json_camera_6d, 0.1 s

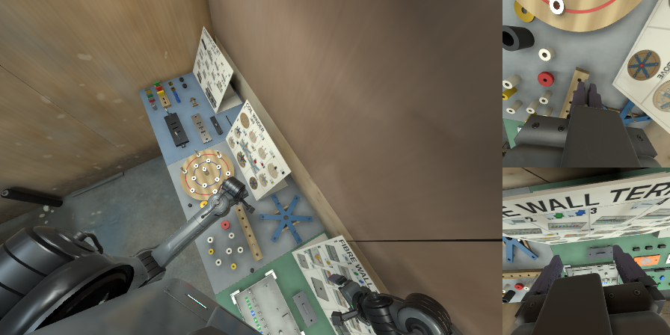R 314 428 627, 0 38 93, 52 79 -32, 94. L -63 154 856, 0 38 93, 83 -52 21, 9. Base. Head 29 68. Camera 969, 0 -38 -93
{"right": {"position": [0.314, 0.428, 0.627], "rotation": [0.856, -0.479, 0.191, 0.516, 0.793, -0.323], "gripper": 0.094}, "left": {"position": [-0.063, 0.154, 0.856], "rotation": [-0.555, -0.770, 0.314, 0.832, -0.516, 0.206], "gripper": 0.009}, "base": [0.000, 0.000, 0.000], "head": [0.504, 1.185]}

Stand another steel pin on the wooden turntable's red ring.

{"right": {"position": [0.314, 0.428, 0.627], "rotation": [0.856, -0.479, 0.192, 0.516, 0.793, -0.323], "gripper": 0.094}, "left": {"position": [-0.079, 0.110, 0.874], "rotation": [-0.556, -0.771, 0.309, 0.831, -0.517, 0.205], "gripper": 0.000}, "base": [0.000, 0.000, 0.000], "head": [0.502, 1.185]}
